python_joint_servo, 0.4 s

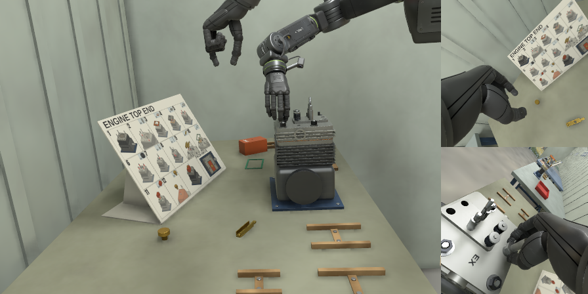R joints 76 28 -100 97 -73 50 123, 415 10 964, -1 0 -100, -38 92 1, 13, tips 6 26 104, 19 50 105, 3 52 105, -11 46 102, -23 48 92. L joints 87 78 -83 133 61 -73 59, 454 269 1136, 0 0 -100, -100 0 0, 14, tips 12 -21 104, 12 -59 106, 5 -37 62, -8 -33 56, -18 -33 50. Torso joints 836. Base. Camera 113 1000 1184, 43 -86 -27, -90 -43 -8
right.servo_j([1.323, 0.497, -1.741, 1.684, -1.276, 0.876, 2.153])
right.gripper.move(0.013)
right.move_thumb(0.006, 0.026, 0.104)
right.move_index(0.019, 0.050, 0.105)
right.move_middle(0.003, 0.052, 0.105)
right.move_ring(-0.011, 0.046, 0.102)
right.move_little(-0.023, 0.048, 0.092)
left.servo_j([1.519, 1.355, -1.448, 2.323, 1.060, -1.274, 1.037])
left.gripper.move(0.014)
left.move_thumb(0.012, -0.021, 0.104)
left.move_index(0.012, -0.059, 0.106)
left.move_middle(0.005, -0.037, 0.062)
left.move_ring(-0.008, -0.033, 0.056)
left.move_little(-0.018, -0.033, 0.050)
torso.move(0.836)
base.move(0.000, 0.000, 0.000)

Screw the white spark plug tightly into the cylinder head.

right.servo_j([1.326, 0.495, -1.743, 1.686, -1.281, 0.872, 2.167])
right.gripper.move(0.000)
right.move_thumb(0.019, 0.047, 0.097)
right.move_index(0.017, 0.040, 0.102)
right.move_middle(0.003, 0.046, 0.103)
left.servo_j([1.518, 1.357, -1.448, 2.323, 1.060, -1.273, 1.036])
left.move_index(0.012, -0.059, 0.105)
left.move_middle(0.005, -0.037, 0.063)
left.move_little(-0.018, -0.033, 0.049)
